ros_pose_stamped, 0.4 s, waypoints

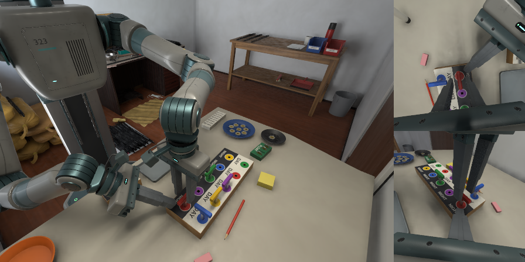R 674 6 832, 47 62 -63, 80 -60 0, 0. L 704 38 876, 0 0 -100, -99 -13 0, 34. Camera 964 -175 1343, -57 57 -59, 70 71 1
right_pose: {position: {x: 0.6743, y: 0.0059, z: 0.8318}, orientation: {x: -0.808, y: -0.402, z: -0.386, w: 0.190}}
right_gripper: {position: 0.0000}
left_pose: {position: {x: 0.7041, y: 0.0380, z: 0.8764}, orientation: {x: 0.753, y: -0.658, z: 0.000, w: 0.000}}
left_gripper: {position: 0.0338}

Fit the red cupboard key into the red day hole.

right_pose: {position: {x: 0.6737, y: 0.0054, z: 0.8249}, orientation: {x: -0.811, y: -0.403, z: -0.379, w: 0.188}}
right_gripper: {position: 0.0001}
left_pose: {position: {x: 0.7042, y: 0.0383, z: 0.8575}, orientation: {x: 0.751, y: -0.660, z: -0.001, w: 0.000}}
